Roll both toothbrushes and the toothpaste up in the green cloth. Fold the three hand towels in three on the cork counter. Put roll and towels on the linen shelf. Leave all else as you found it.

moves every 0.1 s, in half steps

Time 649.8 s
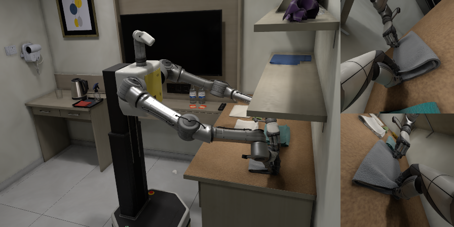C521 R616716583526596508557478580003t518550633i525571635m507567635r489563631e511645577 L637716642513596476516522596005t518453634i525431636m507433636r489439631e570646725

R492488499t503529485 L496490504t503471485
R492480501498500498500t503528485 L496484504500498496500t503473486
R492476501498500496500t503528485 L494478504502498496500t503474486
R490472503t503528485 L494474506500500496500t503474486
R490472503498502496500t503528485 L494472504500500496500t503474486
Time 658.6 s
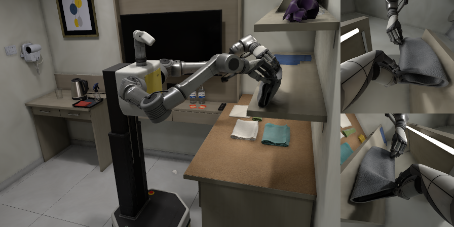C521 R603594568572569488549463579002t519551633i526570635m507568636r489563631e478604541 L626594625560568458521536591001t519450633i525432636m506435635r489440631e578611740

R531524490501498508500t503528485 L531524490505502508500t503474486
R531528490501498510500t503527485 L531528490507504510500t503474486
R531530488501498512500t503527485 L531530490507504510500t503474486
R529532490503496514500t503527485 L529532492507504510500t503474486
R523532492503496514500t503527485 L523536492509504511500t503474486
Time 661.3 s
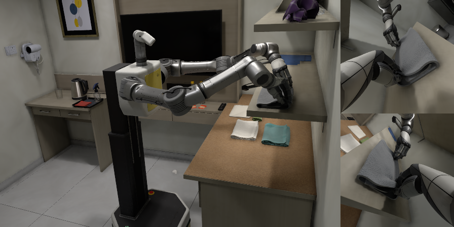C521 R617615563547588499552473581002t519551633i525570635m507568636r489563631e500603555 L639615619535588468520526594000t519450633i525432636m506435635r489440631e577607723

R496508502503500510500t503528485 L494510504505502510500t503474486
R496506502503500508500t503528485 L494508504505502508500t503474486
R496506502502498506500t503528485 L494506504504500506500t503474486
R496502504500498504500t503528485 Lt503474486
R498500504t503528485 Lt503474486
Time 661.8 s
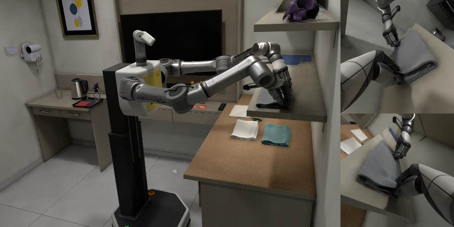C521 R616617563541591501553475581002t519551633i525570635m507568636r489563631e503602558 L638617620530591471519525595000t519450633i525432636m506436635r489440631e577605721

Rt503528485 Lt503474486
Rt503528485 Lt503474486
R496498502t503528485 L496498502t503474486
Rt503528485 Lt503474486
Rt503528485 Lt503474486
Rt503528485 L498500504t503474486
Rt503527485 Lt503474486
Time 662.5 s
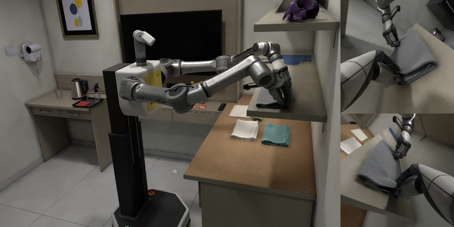C521 R616617563541591501553475581002t519551633i525570635m507568636r489563631e503601558 L638617620529591471519524595000t519450633i525432636m506435635r489440631e577605721

Rt501519490i498486496m499493497r500503501 L498502504t501482491i498515494m500506497r500496501
Rt498496499i499497499m500502499r500510501 Lt498504499i499502498m500496500r500490501
Rt496478501i500507500m500509500r500513500 L498502502t496523501i500492499m500488500r500488500
Rt496474501i500509500m500511500r500512499 Lt496527502i500490500m500486501r500486500
Rt496476500i500510500 L498500502t496522501i501489501m500487501r500490500
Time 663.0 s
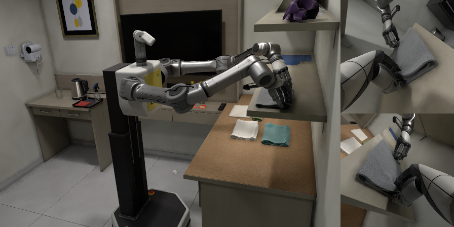C521 R616618563541591501553475581033t515528634i525577635m507577635r489577631e503601558 L638618620529591471519524595034t515473634i525424635m506423635r489424632e576605721

Rt498490500i500507500r500503500 Lt499509500i500493500m500492500
Ri500502500 Lt500502500i500495500m500499500
Rt500501500i500499500 Lt500499500i500498500m500502500
Li500501500m500503500
Rt500501500 Li500503500
R496496502i500499500 L498496504
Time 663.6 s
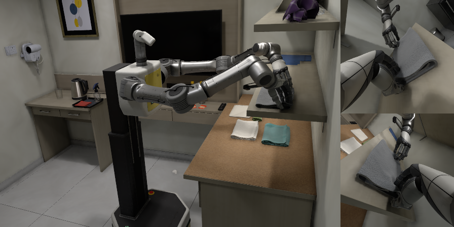C521 R616617563541591501553475581041t514522634i525579635m506579635r489579631e503601558 L638618620529591471519524595041t514477634i525419635m506421635r489421632e577605721

Li500502500
R496496500
L496498506
R496496500 L499498508
R494496498 L501496510
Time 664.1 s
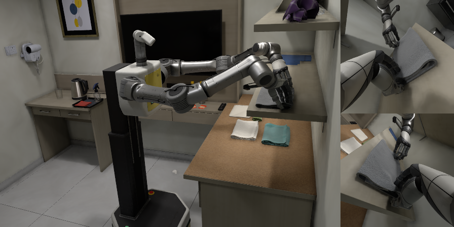C521 R616617562541591501553475581040t514523634i525579635m506579635r489579631e503601558 L639617621530591471519524595040t514477634i525421635m506421635r489421632e577605721

R494496496 L501496510
R494498494 L499496510
R494496494 L499498510
R492496495 L501498512
R492496495 L501496512
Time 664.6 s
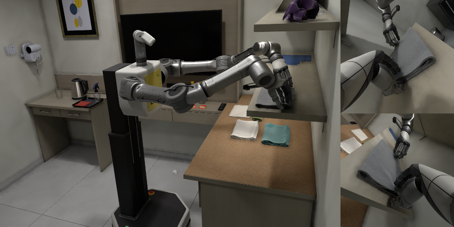C521 R615617560541591501553475581040t514523634i525579635m506579635r489579631e502601557 L640617623530591471519524595040t514477634i525421635m506421635r489421632e577605722

R494496496 L499494512
R494492496500502498500 L499492510
R492488497 L499490512498500498500
R488482497500504496500 L495482512496498496500
R486476499500504494500 L493476513496496494500
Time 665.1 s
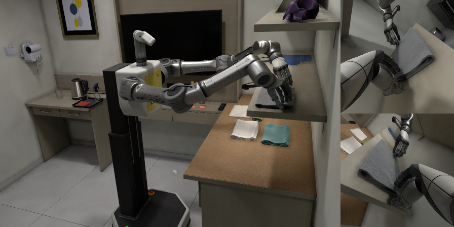C521 R614615558542591500554475580040t514523634i525579635m506579635r489579631e501601556 L640615625531590470519525595040t514477634i525421635m506421635r489421632e577605725

R486474501497506492500 L491474513496494494500
R484474501499506490500 L489472513493492492500
R478472504501510488500 L483472513491490493500
R473468510503512484500 L475470516487488491500
R463466513506516479500 L465468519481484491500
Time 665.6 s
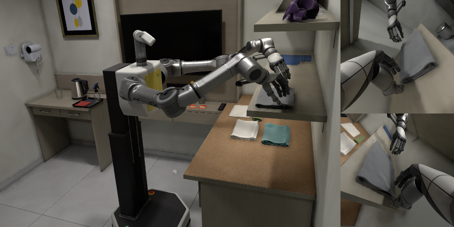C521 R611609558549587497557471577040t514523634i525579635m506579635r489579631e491603549 L638609627538587468514529595040t514477634i525421635m506421635r489421632e578607734

R455464515508520477500e433516457 L458466523479480490500
R459470517506518479500 L461472519481482489500
R467478516505512484500 L469478514485488491500e498518530
R483490509503506492500 L482490507492494497500
L494496504
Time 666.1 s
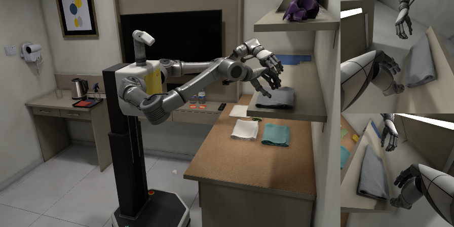C521 R602601561562578493561457567040t514523634i525579635m506579635r489579631e476606541 L629601631550577461504543590040t514477634i525421635m506421635r489421632e577613745

R500498502
hold
R496496504
hold
R496496504
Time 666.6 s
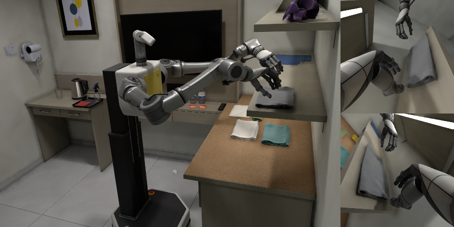C521 R602601561562578493561457566040t514523634i525579635m506579635r489579631e476606540 L630601631550578461504543590040t514477634i525421635m506421635r489421632e578613745

R496496504 L496496502
hold
hold
hold
R487496513500500496500 L487498511498500498500
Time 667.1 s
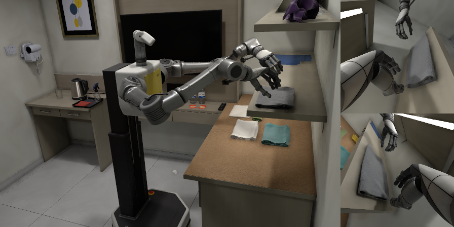C521 R602601561562578493561457566040t514523634i525579635m506579635r489579631e476606540 L629601631550578461504543590040t514477634i525421635m506421635r489421632e578613745

R476496524498500494500 L473498520498500494500
R459496539495500492500 L454496533495500492500
R444494554495500490500 L441494545495500490500
R433494567497500488500 L430496553495500490500
R427496572497500488500 L426496556495500488500
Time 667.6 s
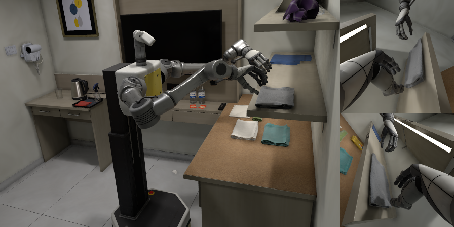C521 R590600573569572491557454568040t514523634i525579635m506579635r489579631e465608537 L616600640556572458507546589040t514477634i525421635m506421635r489421632e576618756

R429498571495498490500 L426498556495500490500
R435500567495498492500 L430500551497500492500
R442504560 L437504547
R448512554 L445512542502502498500
R452526552 L447526542
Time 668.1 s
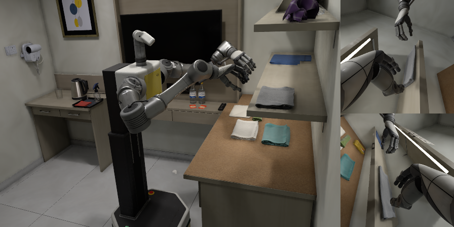C521 R575601589572568489555453569040t514523634i525579635m506579635r489579631e456611534 L600602652560568457510547588040t514477634i525421635m506421635r489421632e571623770

R452540552498498502500 L445542542502502500500
R454554550496498502500 L449554540504502500500
R457560545 L455562535
R467568539498498502500 L464566529504502502500
R476568530498498504500 L474568522504502502500
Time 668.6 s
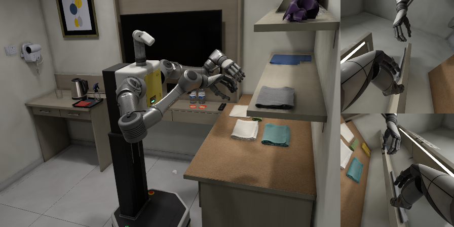C521 R564616600572569489555455571040t514523634i525579635m506579635r489579631e453622534 L589616661559569458512545589040t514477634i525421635m506421635r489421632e564632782

R489566517498498504500 L487568513504502502500
R497564510498498504500 L494566506504502502500
R500568506498498506500 L498568502504502504500
R500572506501498508500 L500570502506500506500
R500574504501498510500 L500574502507502508500
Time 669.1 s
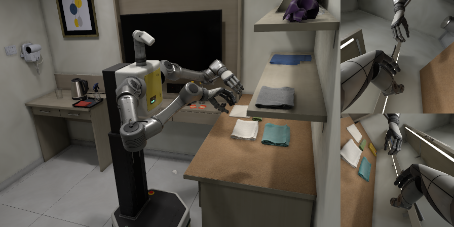C521 R564632602568572489556458572040t514523634i525579635m506579635r489579631e451633536 L588633663557572459512542590040t514477634i525421635m506421635r489421632e559642786

R500574504501498512500 L500574502507502510500
R500576504501496512500 L500578502507502510500
R500576502503496512500 L500576502509502509500
R498576502503498514500 L500576500509504511500
R500574502503498514500 L500576500509504511500
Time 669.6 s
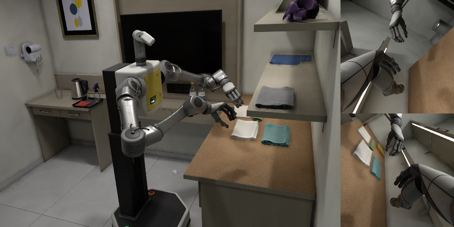C521 R564655603560580492559464572040t514523634i525579635m506579635r489579631e450640538 L588655663548580464510536593040t514477634i525421635m506421635r489421632e555649787

R504576502503496514500 L504576500507504512500
R510578497503494516500 L510578497509504513500
R520582495503492520500 L519582493509506517500
R527586490504492522500 L527586488511508519500
R533584487506492522500 L533582485512510521500
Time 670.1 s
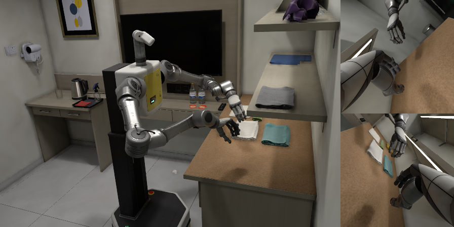C521 R568674602548588497559470575040t514523634i525579635m506579635r489579631e454642539 L592675661537587468510530595040t514477634i525421635m506421635r489421632e555650785

R533574487506492522500 L533574485511510519500
R527554490503492518500 L527554488509508513500
R518536495503494512500 L517536491507504510500
R506516498 L506516498
hold
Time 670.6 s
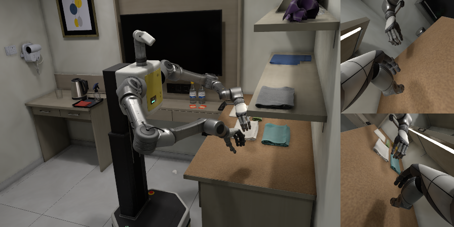C521 R574688599536593503559475577040t514523634i525579635m506579635r489579631e463639540 L598689659524593473513525596040t514477634i525421635m506421635r489421632e560647779

L496498502500500500500
hold
L500498500
hold
hold
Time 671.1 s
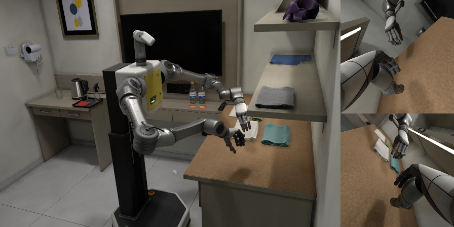C521 R574688599536593503559475577040t514523634i525579635m506579635r489579631e463639540 L598689659524593473513525596040t514477634i525421635m506421635r489421632e560647779

R500498500 L498498500
R500500498 L500498498
L500500498
hold
hold
hold
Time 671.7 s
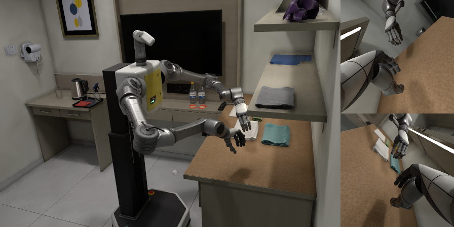C521 R574688599536593503559475577040t514523634i525579635m506579635r489579631e463639540 L598689658524593473513525596040t514477634i525421635m506421635r489421632e561647778

B500502500
B500510500
B501522500
B502535500
B502546500
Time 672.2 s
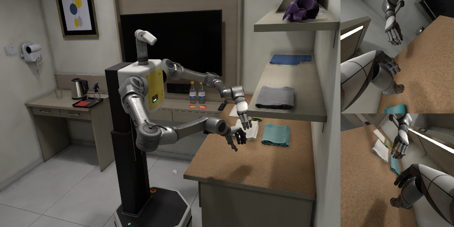C521 R578688608536593503559475577040t514523634i525579635m506579635r489579631e467639548 L602689667524593473513524596040t514477634i525421635m506421635r489421632e564647785

B502556500
B503563500
B503567500
B503568500
B503567500
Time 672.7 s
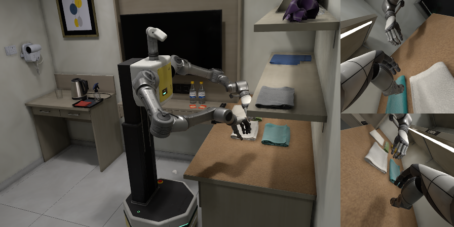C521 R592688638536593503559475577040t514523634i525579635m506579635r489579631e479639577 L616689698524593473513525596040t514477634i525421635m506421635r489421632e577647814

B503563500
B502558500
B502550500
B501540500
B501527500
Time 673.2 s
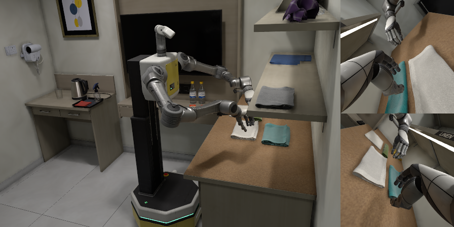C521 R603688663536593502559476577040t514523634i525579635m506579635r489579631e491639602 L627689722524593473513525596040t514477634i525421635m506421635r489421632e589647840

B501514500
hold
hold
hold
hold
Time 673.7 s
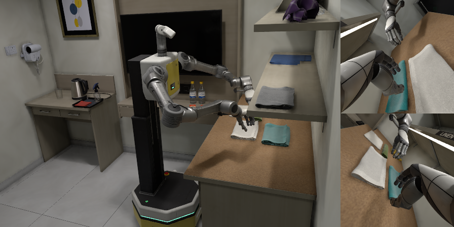C521 R603689663536593503559475577040t514523634i525579635m506579635r489579631e492639605 L627689723524593473513524596040t514477634i525421635m506421635r489421632e590647843

hold
hold
hold
hold
R503502508m500499500 L503502508
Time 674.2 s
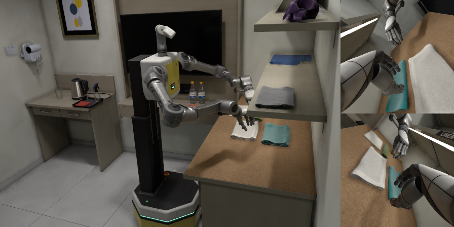C521 R603688664536593503559475577040t514523634i525579635m506579635r489579631e492639605 L628689723524593473513525596040t514477634i525421635m506421635r489421632e590647843

R509508519500498502500t500504499i500499500 L507506519500502502500t500496500i500502500m500501500
R521514535500498504500t500501500i500500501 L515514533502502504500t500499500i500501500
R527520544500496506500 L521518541502502506500
R530526548502496506500 L524524546502502506500
R530526546502496504500t500499500 L524524546502504506500t500501500
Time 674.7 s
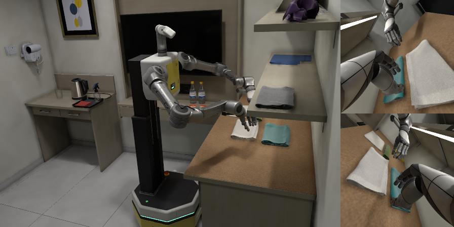C521 R609693672532595505558477578038t514524634i525579636m506578635r489579631e501643610 L632693731520594474513524596038t514476634i525422635m506422635r489421632e590643847

R525526540502498504500 L519524539502504506500
R518524533500498504500i500499499 L514524531502502506500
R514526523500498504500 L510526523502502504500
R509528517500498504500 L507526518502502504500
R507528516502498504500 L505526514502502504500
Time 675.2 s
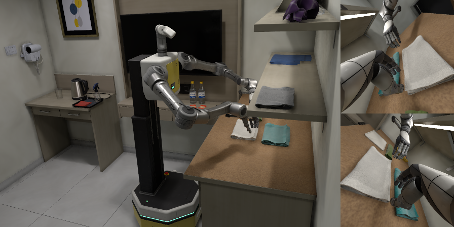C521 R614701680528596507557478579038t514523634i525578635m506578635r489579631e509647616 L636701739515596475515523596038t514477634i525422635m506422635r489421632e589642849

R505526512 L505526512
R503520510 L503522508502502502500
R500514506500500502500 L500514506
L498506502
hold
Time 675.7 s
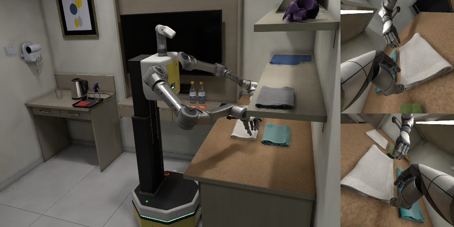C521 R615705682526596507557479579038t514523634i525578635m506578635r489579631e512650618 L637705741514596476516522596038t514477634i525422635m506422635r489421632e589644848

R498498500
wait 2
R498502500 L498502500
R498506500 L498506500
R498514500 L498512500
R498518500 L498518500
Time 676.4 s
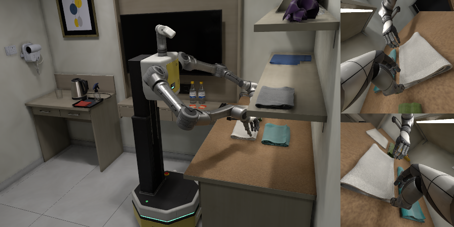C521 R615708682526596507557479579038t514523634i525578635m506578635r489579631e512650619 L637708741514596476516522596038t514477634i525422635m506422635r489421632e588645848

R498524502 L498524500
R498524502 L498524500
R498524500 L498524500
R498522498 L498522500
R498518500 L496516500
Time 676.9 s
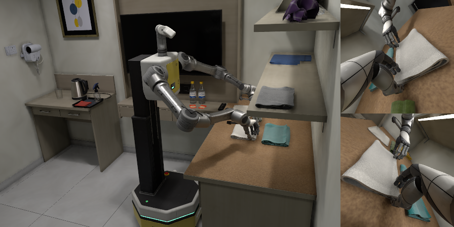C521 R616714682526596507557479579038t514523634i525578635m506578635r489579631e512653620 L637714741514596476516522596038t514477634i525422635m506422635r489421632e588649846

R498510500 L498510500
hold
R496500500
Lm500499500
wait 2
R500500500 L498500500
